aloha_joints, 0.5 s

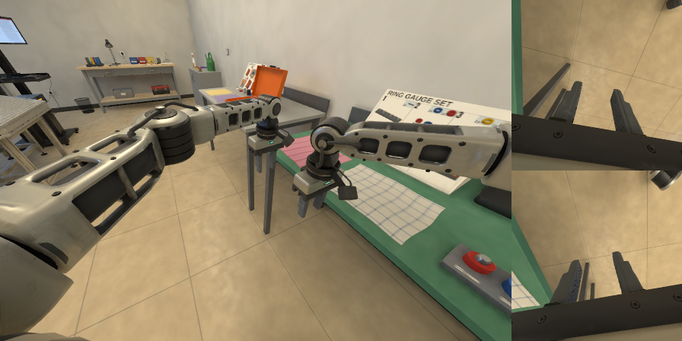R joints 98 15 -102 86 -82 81 22, 459 -18 81, 0 0 -100, -73 68 0, 44. L joints 91 12 -94 40 94 -88 -104, 608 144 81, 0 0 -100, -74 68 0, 42. Torso joints 362. Base. Camera 122 27 430, 77 24 -59, 30 -95 0
[1.585, 0.205, -1.645, 0.704, 1.634, -1.532, -1.817, 0.38, 1.709, 0.257, -1.779, 1.495, -1.423, 1.406, 0.391, 0.40, 0.362, 0.000, 0.000, 0.000]

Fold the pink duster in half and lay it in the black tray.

[1.585, 0.207, -1.645, 0.706, 1.634, -1.532, -1.816, 0.38, 1.709, 0.255, -1.779, 1.494, -1.422, 1.407, 0.392, 0.40, 0.362, 0.141, -0.002, -0.028]
